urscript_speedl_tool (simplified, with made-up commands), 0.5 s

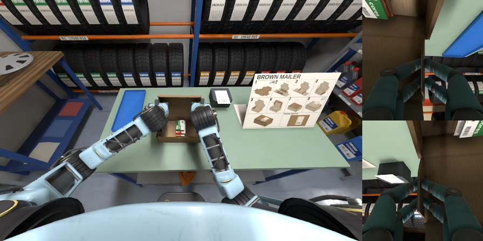R 93 450 392, 11 64 76, -99 0 14, 0, tips 19 -9 130, 19 3 130, -19 6 130, -19 -6 131. L -102 451 392, -8 64 76, -99 0 -10, 0, tips 19 7 130, 19 -6 129, -19 -4 130, -19 9 127. Base. Head 0 55. Camera 1490, 0 82 57, 100 0 0

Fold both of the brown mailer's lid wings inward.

right: speedl(in_tool([0.090, -0.012, -0.027, -0.07, -0.97, 0.12]), a=5)
right: rq_move(255)
right: set_thumb([0.000, 0.000, 0.000])
right: set_index([0.000, 0.001, 0.002])
right: set_middle([0.000, 0.000, 0.000])
right: set_ring([0.000, 0.000, 0.000])
left: speedl(in_tool([0.090, 0.011, -0.027, 0.07, -0.98, -0.11]), a=5)
left: rq_move(255)
left: set_thumb([0.000, 0.000, 0.000])
left: set_index([0.000, 0.000, 0.000])
left: set_middle([0.000, 0.000, 0.000])
left: set_ring([0.000, 0.000, 0.000])
set_base([0.000, 0.000, 0.000])
set_head([0.00, 0.00])
